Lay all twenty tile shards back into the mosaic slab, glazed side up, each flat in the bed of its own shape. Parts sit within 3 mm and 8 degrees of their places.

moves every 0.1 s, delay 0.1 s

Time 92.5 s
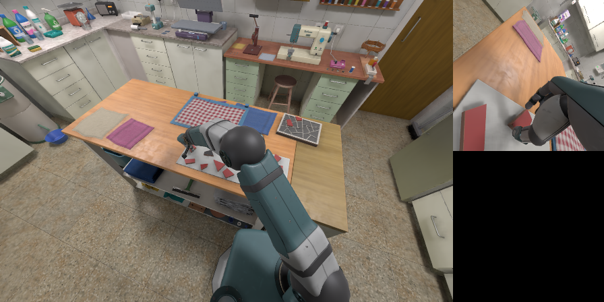C553 R448670386512598518422498563024t515520624i516574625m506544574e508567303 E519553

hold
hold
R501507500
R501514501499501500500
R500511504496506503500
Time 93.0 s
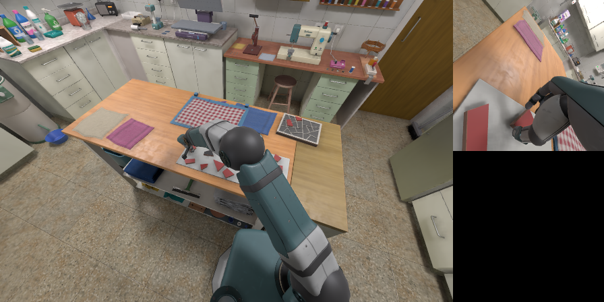C553 R447673386512598518422498563024t515520624i516574625m506544574e507567304 E519553

R500503507494512506500
R500499508491519510500
R501499508489524514500
R502500508489527517500
R502500507490528519500
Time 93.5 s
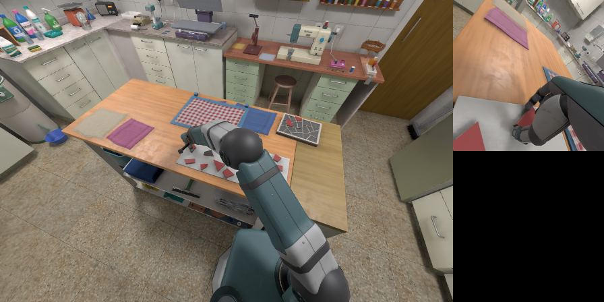C553 R447674389497600501447497584024t515520624i516574625m506544574e507571306 E519553

R504500506492527520500
R505501506494527521500
R506502505496526524500
R506502504498524525500
R506502502500521525500
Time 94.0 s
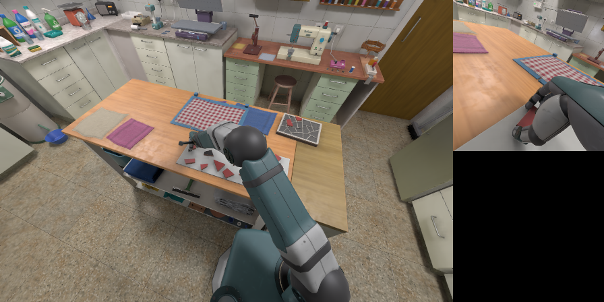C553 R447675392456590500495497600024t515520624i516574625m506544574e510571308 E519553

R505503502501517523500
R504502501502512518500
R503502500502507512500
R501500500501501502500
R499497500499497494500
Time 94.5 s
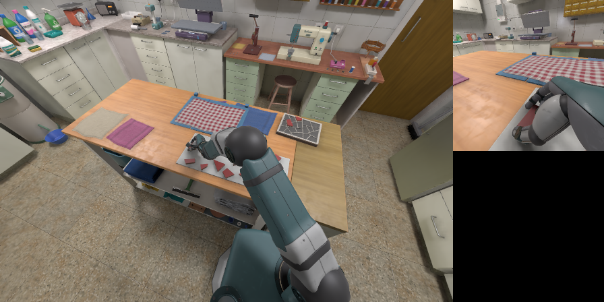C553 R448675393431571515519498598024t516520624i516574625m506544574e510572309 E519553

R499489500499496493500
R499483500499497495500
R500488500
R500496500
hold
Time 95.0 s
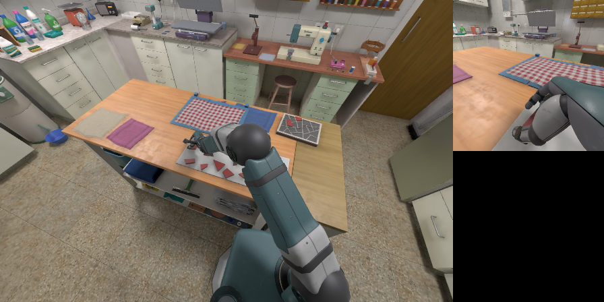C553 R448670393437577511514498599024t515520624i516574625m506544574e511568307 E519553

hold
R500498500500495492500t500496500i500503500
R499498501499489483500
R498498502500481476500
R498498502502474471500
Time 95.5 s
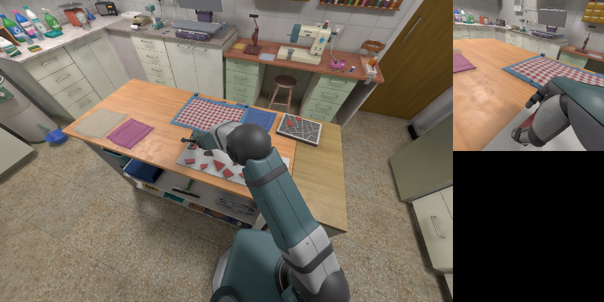C553 R448670393450586504502497600028t515517624i516577625m506544574e511568307 E519553

R498498502505470470500
R498499500508467472500
R499500498511466475500
R499499498514465477500
R500500497518465479500
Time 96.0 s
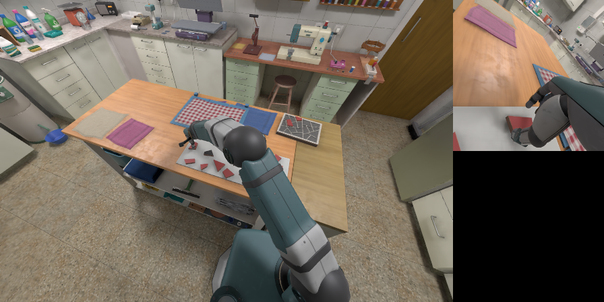C553 R450670393499600503444497583029t515516624i516577625m506544574e509570307 E519553

R501501496521466481500
R502502495523469483500
R503502495523474486500
R502502496519481490500
R502502497514488494500
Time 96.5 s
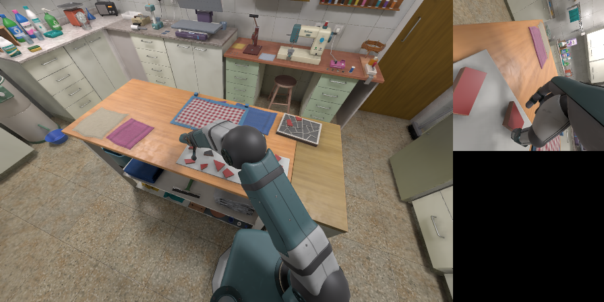C553 R451670393517587547408497539029t515516624i516577625m506544574e508567305 E519553

R501502498507494497500
hold
R500500500500500500500
hold
R501501500t500506500i500495500
R502507502499501501500
R504513504499502501500i500495500
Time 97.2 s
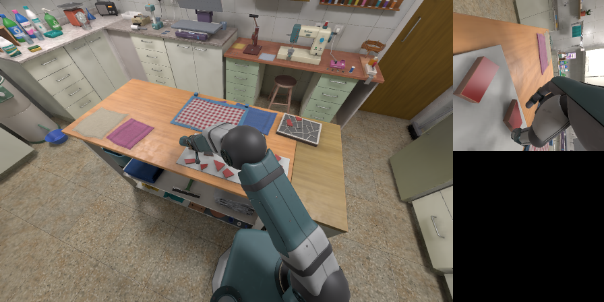C553 R451671393516581556405498531028t515517624i516576625m506544574e508567304 E519553

R503510503t500504500i500495500
Ri500495500
R500500499499500500500t500503500i500495500
Rt500499500i499500500
R500500500500500500500t500503499i500497499m500500499
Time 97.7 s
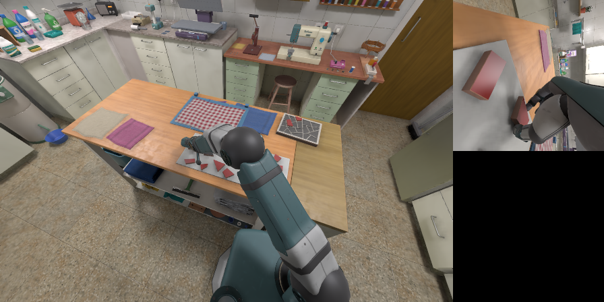C553 R452675394517582555406497533018t515523624i516569626m506544574e508569306 E519553

R500500500499501500500m500500497
R501499501495505502500t500504499i500496499
R502498501490510505500t500504500m500500497
R504498501485515508500m500500497
R505498501481520510500m500500497
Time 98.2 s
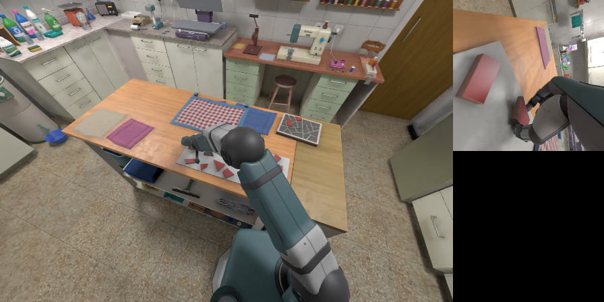C553 R453675393517587547408497540018t515524624i515568625m506544571e508569306 E519553

R506498502481524512500
R506499503483525513500
R504499502485525514500
R503499502488524514500
R502499502491520513500
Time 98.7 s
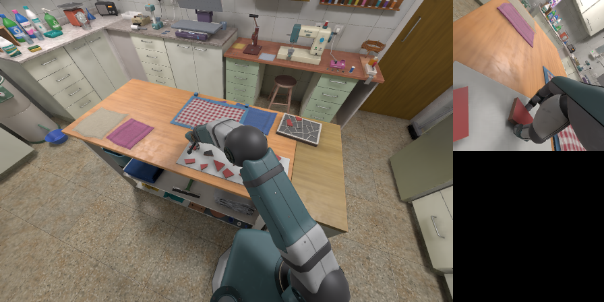C553 R455674393508599510435497576017t515524624i515568625m506544568e510570308 E519553

R502499501494515510500
R502493500497508505500
R501487500
R500486500
R500488500
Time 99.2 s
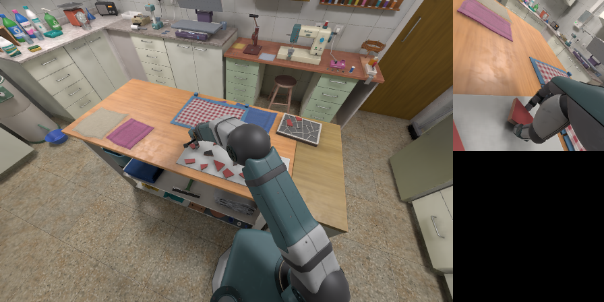C553 R455672393494600500454498589017t515524624i515568625m506544568e512569308 E519553

R500492500
hold
hold
hold
R510494502500501500500
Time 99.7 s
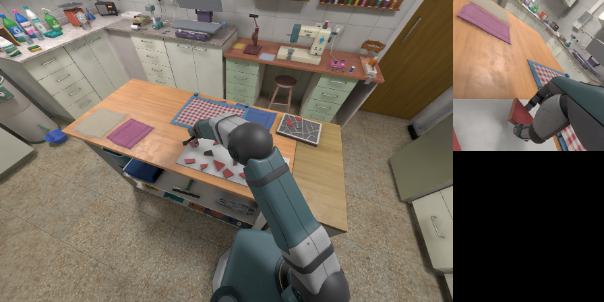C553 R455668393495600500454498589017t515524624i515568625m506544568e512567307 E519553

R521488504501503500500
R537485507501505500500
R550485511501506499500
R559487513502507499500
R563490514502508499500
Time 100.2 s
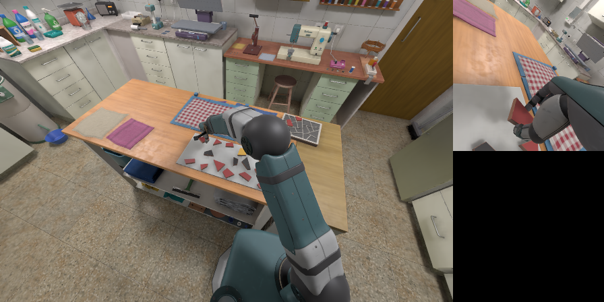C553 R470663396495600502460496592017t515524624i515568625m506544568e519561306 E519553

R565492514501509499500
R566494514501509498500
R566496514502509498500
R566498514502509498500
R566499514502509498500
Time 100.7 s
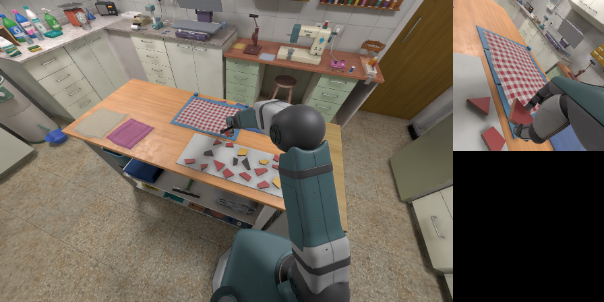C553 R507659404498600506477493597017t515524624i515568625m506544568e533555306 E519553

R566499514502509498500
R566499514501509498500
R566500515501509498500
R566500515502509498500
R566500514502509498500
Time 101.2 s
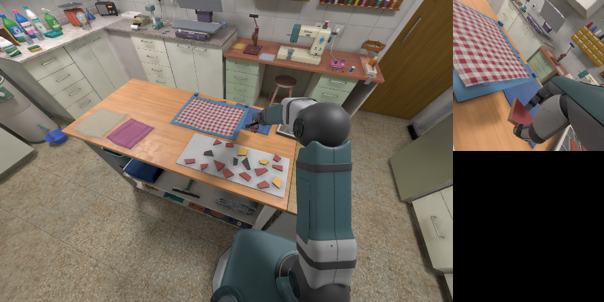C553 R542659412503600509494491599017t515524624i515568625m506544568e547555308 E519553

R566499513502509498500
R566500513501508498500
R566501513501508498500
R566501514502508497500
R566501514502507497500
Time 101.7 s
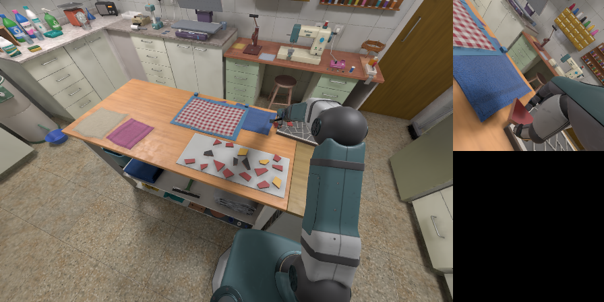C553 R577659419508599510509489599017t515524624i515568625m506544568e560560312 E519553

R566501513501507497500
R565503513501507498500
R565505514502507498500
R564507514502506497500
R563508513501506497500
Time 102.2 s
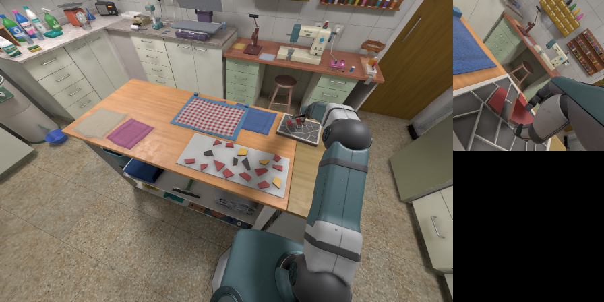C553 R612660427513599511522486597017t515524624i515568625m506544568e574573317 E519553

R557509511501505497500
R548510510501504498500
R534510507501503498500
R522509504
R510505502501501499500
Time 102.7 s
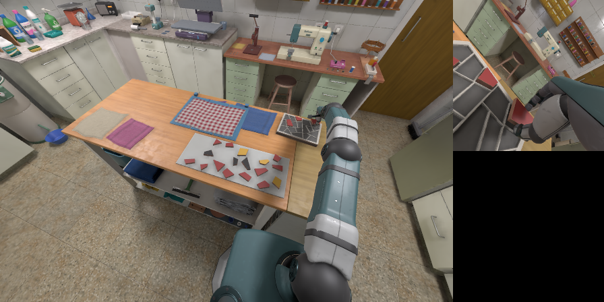C553 R637666432518598510529485595017t515524624i515568625m506544568e585597320 E519553

hold
hold
hold
R501507500500501500500t500502500i501497500
R501513501501502501500i501498500
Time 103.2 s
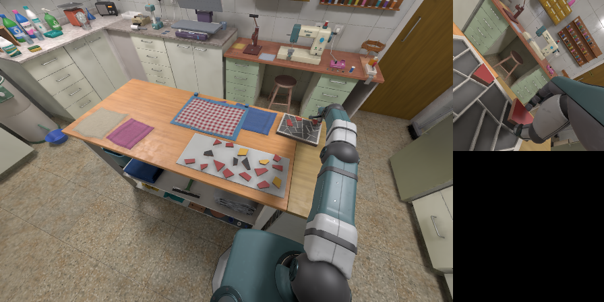C553 R639667433518598511529484594017t515524624i515568625m506544568e586601321 E519553

R500510501m500500501
R500502500
R500499499500500500500t500502500i500499500m500500502
hold
Rt500501500
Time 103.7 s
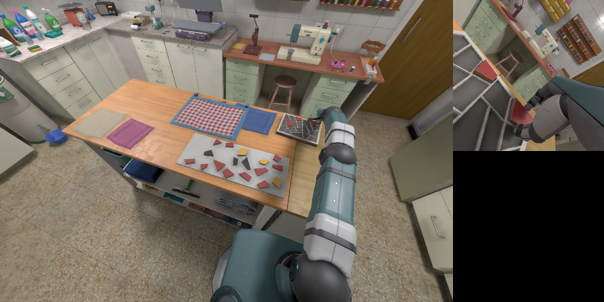C553 R639670433517598511531484594018t515523625i516569626m506544570e587603321 E519553

Ri500499500m500500499
Rt500499500i500501500
Rt500497500i500502500
hold
Rt500499500i500502500m500500502
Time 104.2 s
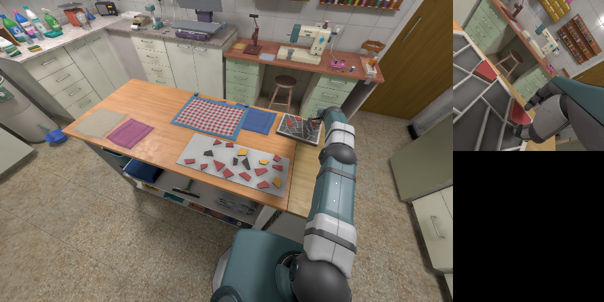C553 R639670433517598511531484594020t515522625i516570626m506544569e587603321 E519553

Rm500500503
Rm500500504
R500499500
R500494500m500500502
R500487500i499500500
R500483500
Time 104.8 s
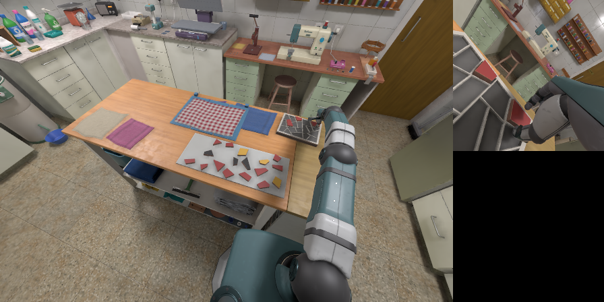C553 R639669433517598511531484594022t515521625i516572626m506543574e587603321 E519553

R500484500
R500490500
hold
hold
hold
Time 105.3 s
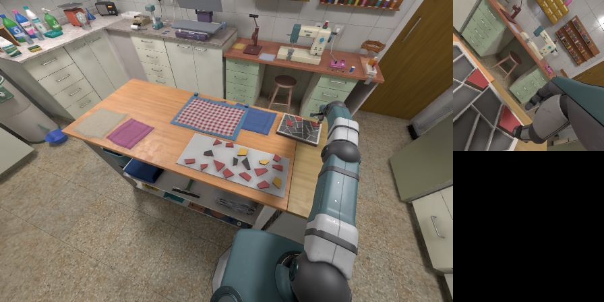C553 R639663433517598511531484594022t515521625i515572626m506543574e586599320 E519553

R488499496499499500500t500507500i500493500
R474498491499497500500
R459497485499496500500t500507499i500493499
R448497481499494500500t500503499i500496499
R441497479499493500500t501504499i501495499m500500498
